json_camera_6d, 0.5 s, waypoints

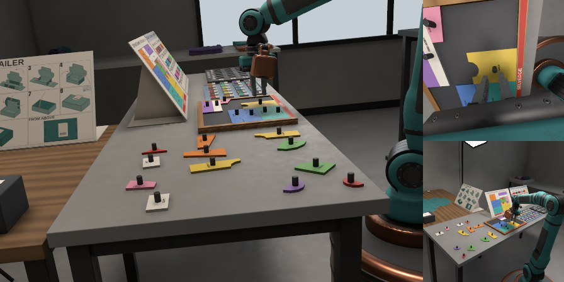R 157 -162 1382, 9 95 30, 98 -14 14, 22. Camera 331, -9 -95 -30
{"arm": {"position": [0.157, -0.162, 1.382], "rotation": [-0.177, -0.278, 0.944, 0.980, -0.137, 0.143], "gripper": 0.022}}

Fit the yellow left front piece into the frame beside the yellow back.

{"arm": {"position": [0.093, -0.112, 1.193], "rotation": [-0.234, -0.269, 0.934, 0.968, -0.154, 0.198], "gripper": 0.022}}
